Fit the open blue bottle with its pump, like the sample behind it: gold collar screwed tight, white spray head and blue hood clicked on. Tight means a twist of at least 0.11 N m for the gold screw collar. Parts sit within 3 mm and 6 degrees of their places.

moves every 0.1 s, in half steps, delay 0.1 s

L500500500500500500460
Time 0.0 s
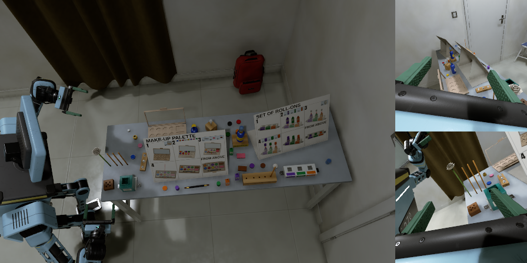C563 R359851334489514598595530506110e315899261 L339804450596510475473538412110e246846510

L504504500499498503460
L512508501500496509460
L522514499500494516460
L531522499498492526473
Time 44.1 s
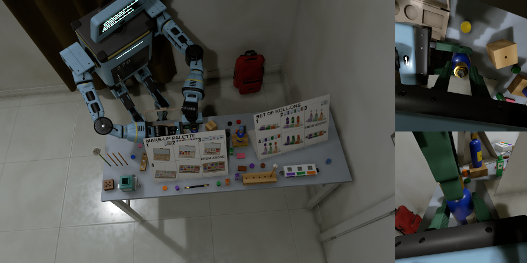C563 R474886448597521513513500401042e351843437 L471877447500600501599500513033e475812523

L500500500500450500500
L500500500499422498500
L500500500499400498500e502512504
L500500500498392501500
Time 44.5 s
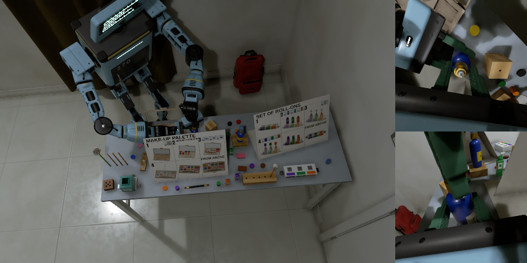C563 R474886448597521513513500401042e351843437 L471877447500600500584499555033e475812523

L500502500498390501500
L502498499500390500500
L500500500500390500500
L500500500500390500500
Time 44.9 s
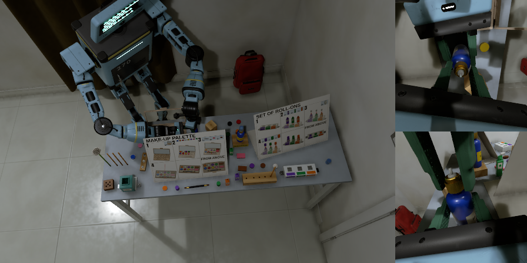C563 R474886448597521513513500401042e350843437 L471877447500600500516500599033e475814523

L500502500500390500500
L500500500500390500500
L500500500500390500500
L500500500499390498500
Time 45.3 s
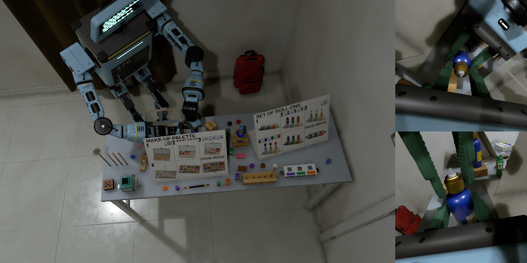C563 R474886448597521513513500401042e350843437 L471877447500600501437499578033e475815523

L500500500499390498500
L500500500498390501500
L500500500498398501500
L500500500500436500500
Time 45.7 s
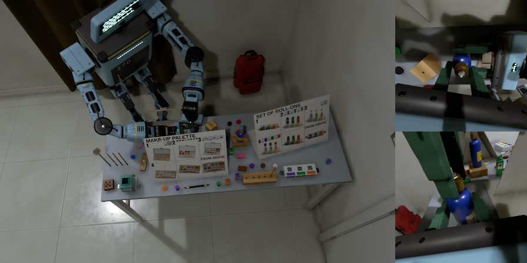C563 R474886448597521513513500401042e350843437 L471877447500600500400500507033e475816523

L500500500500478500500
hold
L500500500500500500500
L500500500500492500500
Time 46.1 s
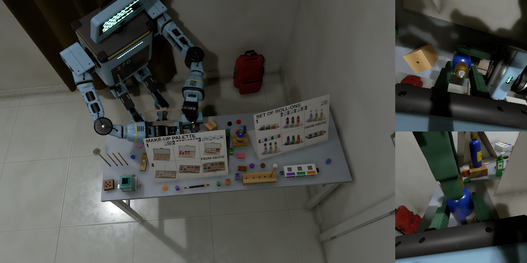C563 R474886448597521513513500401042e350843437 L471877447500600500401500488033e475817524

L500500500500454500500
L500500500500414500500
L500500500500394500500
L500500500500390500500
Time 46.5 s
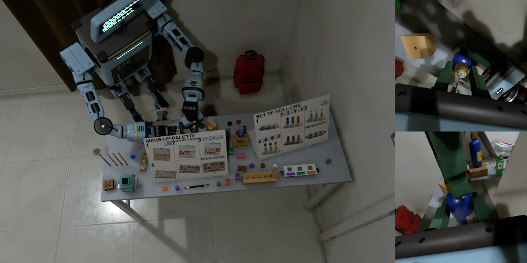C563 R474886448597521513513500401042e350843437 L471877447500600500416500446033e475817524

L500500500500390500500
L500500500500390500500
L500500500500390500500
L500500500500390500500
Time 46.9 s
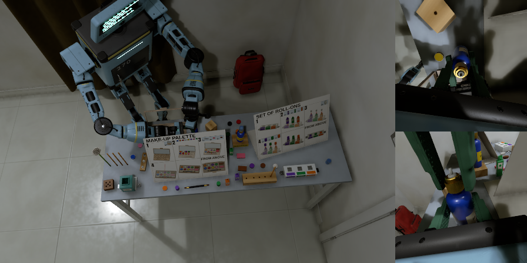C563 R474886448597521513513500401042e350843437 L471877447500600500483500401033e474819524

L499500498500390500500
L499500498500392500500
L500500500500412500500
L500500500500436500500
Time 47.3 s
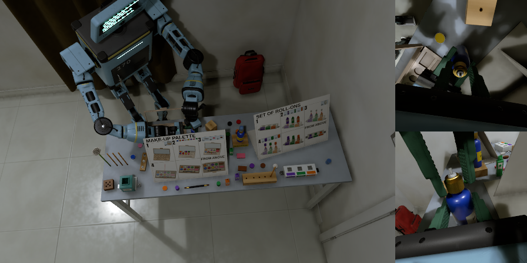C563 R474886448597521513513500401042e350843437 L471877447500600500560500420033e473821524

L500500500500464500500
hold
hold
L500500500500502500484
